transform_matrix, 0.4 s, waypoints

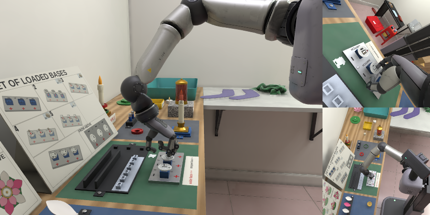R 417 -133 43, 17 3 -99, -98 -14 -17, 17, tips 14 22 91, 13 64 97, 6 37 62, -8 34 55. Base. Camera 304 532 353, 16 -96 -25, -99 -16 -1
matrix: 0.140 -0.976 0.168 0.417 -0.990 -0.138 0.026 -0.133 -0.002 -0.170 -0.985 0.043; gripper: 0.017; thumb: 0.014 0.022 0.091; index: 0.013 0.064 0.097; middle: 0.006 0.037 0.062; ring: -0.008 0.034 0.055
base: 0.000 0.000 0.000

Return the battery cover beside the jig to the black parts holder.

matrix: 0.139 -0.977 0.165 0.416 -0.990 -0.137 0.024 -0.133 -0.001 -0.166 -0.986 0.051; gripper: 0.014; thumb: 0.014 0.021 0.091; index: 0.015 0.058 0.092; middle: 0.006 0.037 0.061
base: 0.000 0.001 0.000
